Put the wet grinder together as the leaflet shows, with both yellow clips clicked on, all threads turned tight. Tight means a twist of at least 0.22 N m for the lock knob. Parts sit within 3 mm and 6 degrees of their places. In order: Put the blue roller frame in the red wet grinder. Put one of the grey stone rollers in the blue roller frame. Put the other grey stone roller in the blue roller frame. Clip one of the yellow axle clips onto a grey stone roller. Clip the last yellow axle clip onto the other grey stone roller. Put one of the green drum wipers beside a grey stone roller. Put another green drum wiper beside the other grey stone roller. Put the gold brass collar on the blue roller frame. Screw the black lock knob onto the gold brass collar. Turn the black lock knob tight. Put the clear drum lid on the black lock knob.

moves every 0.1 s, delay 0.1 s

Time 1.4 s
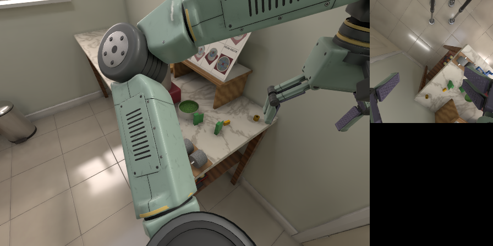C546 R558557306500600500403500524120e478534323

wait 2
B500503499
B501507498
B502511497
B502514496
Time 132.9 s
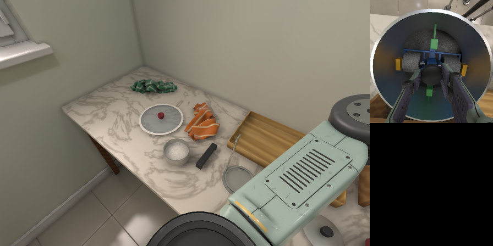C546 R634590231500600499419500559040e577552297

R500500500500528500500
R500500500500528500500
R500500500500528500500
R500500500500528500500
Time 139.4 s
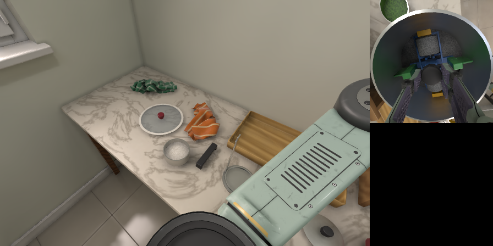C546 R634590231501600500423501436040e573544297

R499499500499502500512
hold
hold
hold
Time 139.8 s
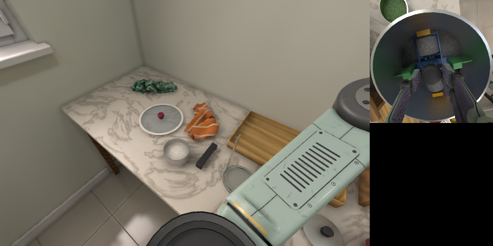C546 R634589231501600499422500437048e573544297

hold
hold
R500495501
R499485502
R493477508
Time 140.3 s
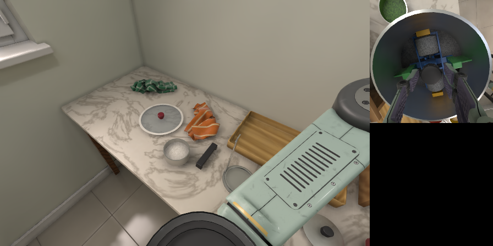C546 R633589231501600499422500437052e573544297

R483474517500501501500
R473477527500502501500
R466484535500503500500
R461491540500503500500
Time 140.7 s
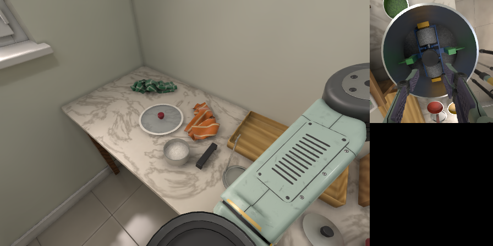C546 R627579237500600499421500439052e567540302

R459495542500503501500
R457498544501503501500
R454499548501504501500e452512537
R452500549500504501500e449517535
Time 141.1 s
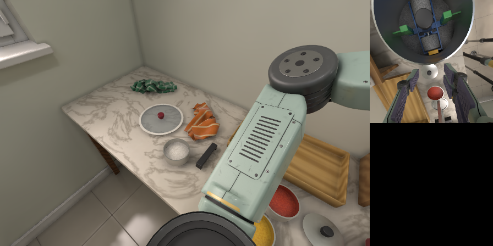C546 R611576254501600499419500442052e550541317

R450500552500504501500e439512532
R450501553500504501500e431505525
R451500552500504501500e424497516
R451501552500504501500e423498509
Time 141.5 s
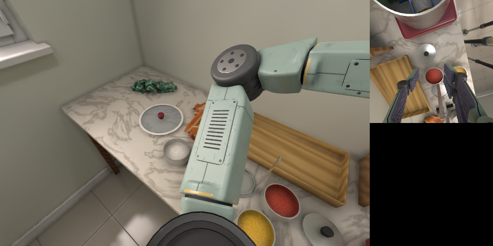C546 R591576274502600499415501447052e525545330

R453500549501503501500e427499502
R456501547501503501500e431500496
R458500544500503501500e436498490
R460500541500503501500e441496485
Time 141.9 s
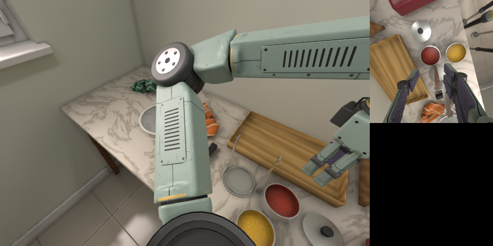C546 R572576295501600499413501451052e494545332

R460500539500503501500e447500484
R458499540501503501500e449500480
R458499539500503501500e452497476
R458500539500503501500e454495473
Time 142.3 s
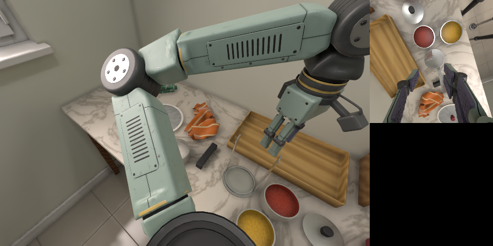C546 R555576312501600499411500455052e470545326

R458501537501503501500e459494472
R457505538501503500500e463501474
R458510538501503500500e467502474
R457517539500503501500e471509479
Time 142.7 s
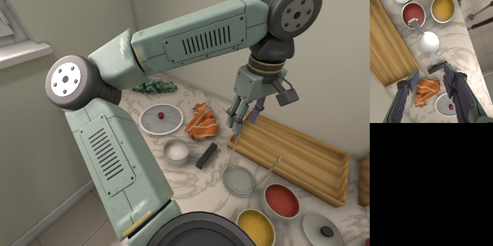C546 R537577328501600499409500459052e452545315

R456522541501503501500e474506478
R454528543501503500500e476512481
R453531544501503500500e479510482
R454533544500504500500e484508485
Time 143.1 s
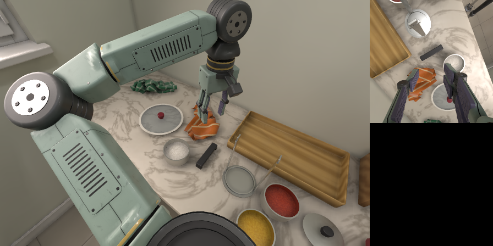C546 R519585344500600499407500463052e441548306

R454533544501504501500e489510491
R455533544501503501500
R456533544501503500500
R457534544501503500500
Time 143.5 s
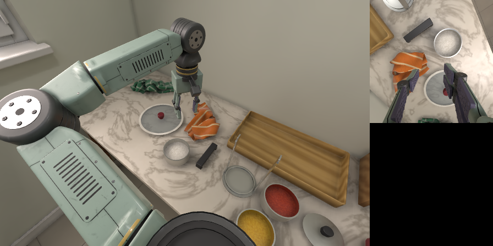C546 R499598362500600499405500468052e435554302

R456534544501503501500
R458533543501503501500
R460532541501503500500
R467527535502503500500
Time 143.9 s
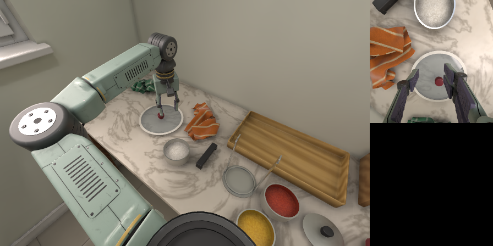C546 R481612380500600498404500472052e435563304

R476519526
R487511516501501501500
hold
R501501502
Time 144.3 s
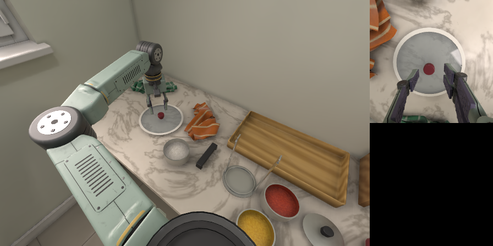C546 R470621391500600499403500475052e437568307

hold
hold
hold
hold
R501499501
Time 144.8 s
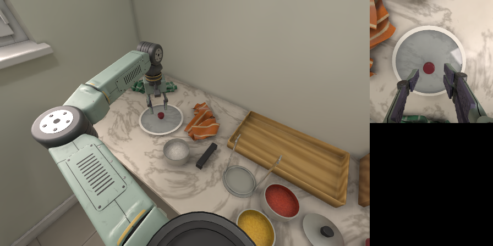C546 R470621391500600499403500475052e437568308

hold
hold
hold
R501508501
R503516502501500500500
